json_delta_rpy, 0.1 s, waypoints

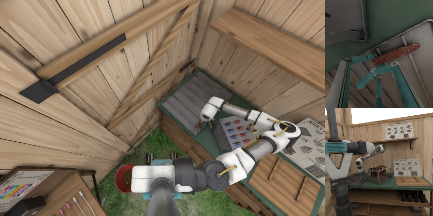R 418 -349 18, 18 -18 -97, 29 95 -13, 45, tips 0 -20 200, -38 -22 122, -19 12 200. Base. Camera 40 -11 1084, 41 0 -91, -1 -100 -1

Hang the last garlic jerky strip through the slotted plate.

{"arm": {"position": {"x": -0.1, "y": -0.2, "z": 0.7}, "rotation": {"roll": 0.3, "pitch": 0.1, "yaw": -0.3}, "grip": 0.24, "thumb": {"thumb_x": 0.0, "thumb_y": 1.3, "thumb_z": -0.5}, "index": {"index_x": 0.2, "index_y": 0.0, "index_z": -0.2}, "middle": {"middle_x": 2.0, "middle_y": -3.5, "middle_z": -0.8}}, "base": {"forward": 0.3, "left": -0.4, "turn_left": 0.1}}
